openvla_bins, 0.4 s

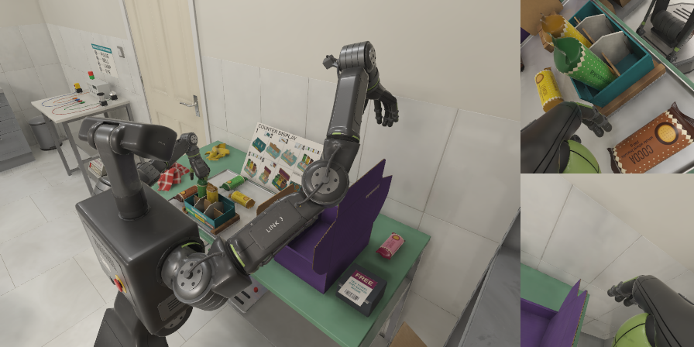R 297 -131 845, 2 84 54, 82 -33 47, 96, tips 15 -12 123, 21 106 124, 4 106 125, -13 107 122, -28 104 102. L -309 47 1503, -21 68 70, -69 -61 38, 66, tips 15 -6 125, 23 -87 125, 7 -88 125, -10 -40 66, -21 -40 59. Base. Camera 1732, -2 -84 -54

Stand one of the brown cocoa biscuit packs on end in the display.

128 128 128 128 128 128 255 128 128 128 128 128 128 128 128 128 128 128 128 128 128 128 122 146 145 128 128 128 175 128 128 128 128 128 128 128 128 128 128 128 128 128 128 128 128 128 128
